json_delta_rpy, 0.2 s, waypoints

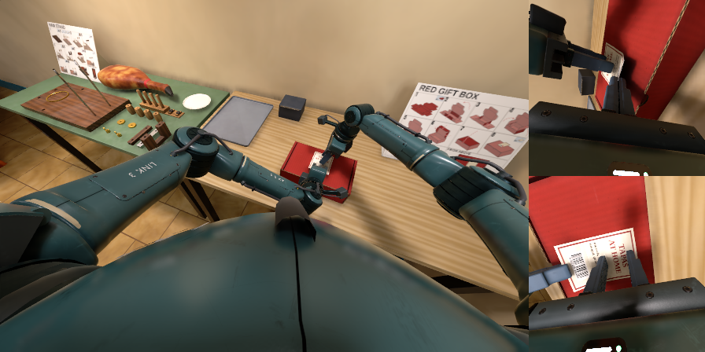R 581 -167 89, 7 20 -98, 95 -31 0, 31. L 505 -137 96, 85 -29 -44, -42 14 -90, 0. Base. Head 7 55. Camera 101 9 606, 58 7 -81, 12 -99 0

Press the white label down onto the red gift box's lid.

{"right": {"position": {"x": 0.6, "y": -0.2, "z": -5.1}, "rotation": {"roll": -0.1, "pitch": -0.4, "yaw": -0.1}}, "left": {"position": {"x": -1.0, "y": -0.1, "z": 1.8}, "rotation": {"roll": 0.1, "pitch": -0.5, "yaw": 0.0}, "grip": 0.13}, "base": {"forward": 0.2, "left": 0.2, "turn_left": 0.0}}
